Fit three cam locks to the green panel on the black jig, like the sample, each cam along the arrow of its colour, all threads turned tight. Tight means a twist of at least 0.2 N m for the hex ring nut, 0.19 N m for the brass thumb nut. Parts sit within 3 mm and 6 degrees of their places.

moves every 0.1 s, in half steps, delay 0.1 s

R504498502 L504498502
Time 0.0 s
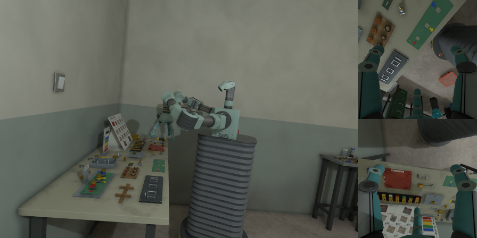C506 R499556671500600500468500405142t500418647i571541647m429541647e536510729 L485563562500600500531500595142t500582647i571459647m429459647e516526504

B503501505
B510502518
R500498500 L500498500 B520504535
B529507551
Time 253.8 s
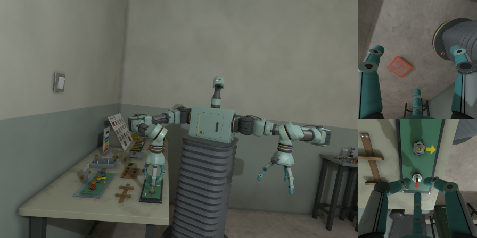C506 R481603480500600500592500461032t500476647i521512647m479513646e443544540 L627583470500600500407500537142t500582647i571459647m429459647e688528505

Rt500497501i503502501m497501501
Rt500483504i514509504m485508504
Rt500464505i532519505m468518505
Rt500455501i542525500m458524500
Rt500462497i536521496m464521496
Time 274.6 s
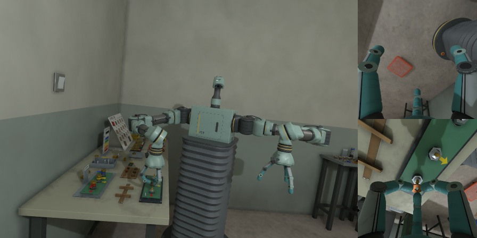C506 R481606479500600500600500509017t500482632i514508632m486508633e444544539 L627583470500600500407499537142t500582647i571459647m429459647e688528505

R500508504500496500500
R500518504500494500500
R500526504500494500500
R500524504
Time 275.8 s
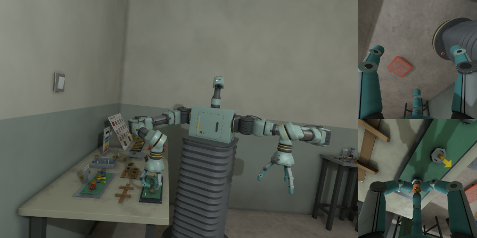C506 R482611480500600500599500512017t500482632i514507632m486507632e444547539 L627583470500600500407499537142t500582647i571459647m429459647e688528505

R500514504
R500516504
hold
R500504502
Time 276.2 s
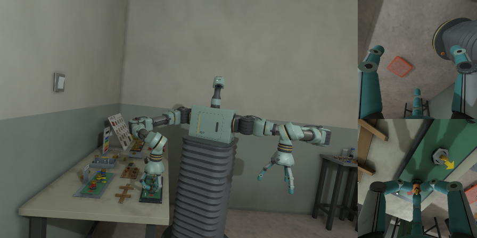C506 R482613480500600501599500513017t500482632i514507632m486507632e445548540 L627583470500600500407499537142t500582647i571459647m429459647e688528505

hold
hold
Ri497498498m503498499
Rt500501500i499499500m501499500
Rt500499500i501500500m499500500
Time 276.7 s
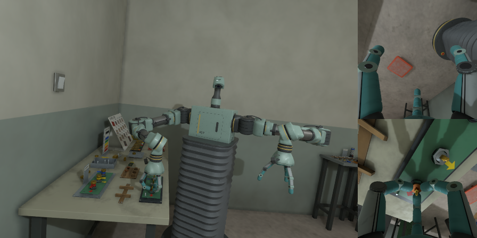C506 R482614480500600501599500513017t500482632i514507632m486507632e445549539 L627583470500600500407499537142t500582647i571459647m429459647e688528505

Rt500497500i502501500m498501500
Rt500496500i503502500m497502500
Rt500494500i507504500m494504500
Rt500496500i506504500m495504500
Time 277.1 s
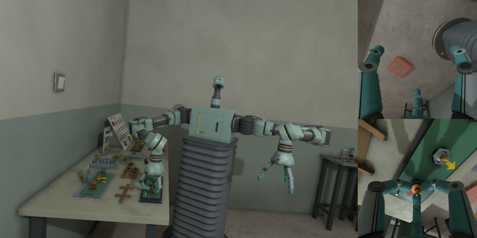C506 R482614480500600501599500513022t500479632i516508633m484508632e445549539 L627583470500600500407499537142t500582647i571459647m429459647e688528505

Ri504503500m496503500
hold
Ri500501500
R498496504
R498484504
R500470504
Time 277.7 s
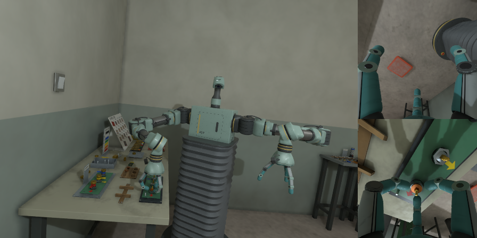C506 R482614480500600501599500513032t500475632i521512633m479511632e445549539 L627583470500600500407499537142t500582647i571459647m429459647e688528505

R500454502
R500446502
R500450502
R500460502
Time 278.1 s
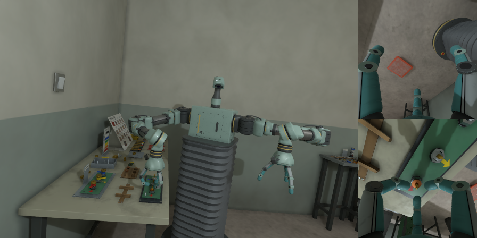C506 R482608480500600500599500513032t500475632i521512633m479512632e444545539 L627583470500600500407499537142t500582647i571459647m429459647e688528505

R500478504
hold
R500496504
hold
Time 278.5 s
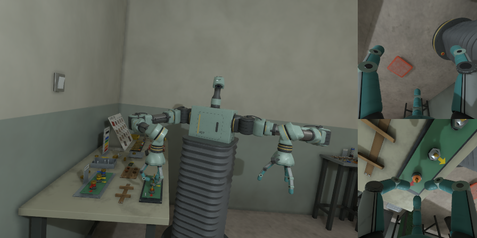C506 R482602480500600500599500513032t500475632i521512633m479512632e443541539 L627583470500600500407500537142t500582647i571459647m429459647e688528505

hold
B500500497
B500500487
B499501472
B499502456
B499502444
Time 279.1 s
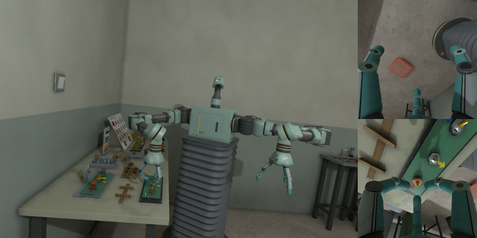C506 R478602483500600501600500510032t500475632i521512633m479512632e442541543 L623583468499600500408499540142t500582647i571459647m429459647e685528501

B499502434
B498502427
B498502422
B498502421
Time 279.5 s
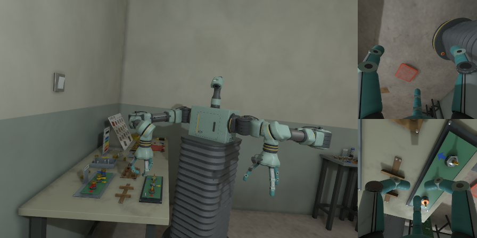C506 R463603500500600501600500492032t500475632i521512633m479512632e438541566 L602583460500600500417499556142t500582647i571459647m429459647e669528481

B498502423
B498502429
B499502439
B499502451
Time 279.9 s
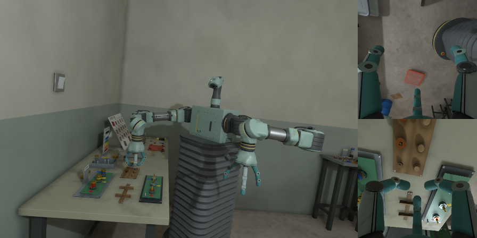C506 R448603524500600500596500471032t500475632i521512633m479512632e438541594 L576583455500600500431500572142t500582647i571459647m429459647e646528461

B499501464
B500501479
hold
hold
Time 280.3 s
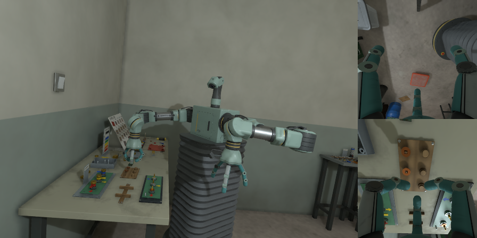C506 R443603537500600500592500461032t500475632i521512633m479512632e440541608 L562583454500600500439500579142t500582647i571459647m429459647e633528453

hold
hold
hold
R489500507500484500500
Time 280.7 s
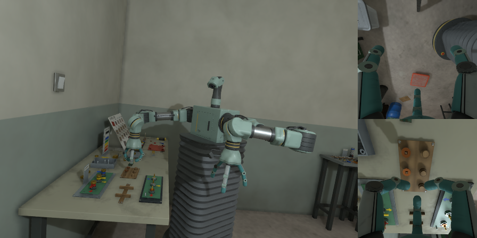C506 R443603537500600500592500461032t500475632i521512633m479512632e440541607 L562583454500600500439499579142t500582647i571459647m429459647e633528453

R477504510500464500500
R462512514498440500500
R458520516498428500500
R466528514498436500500
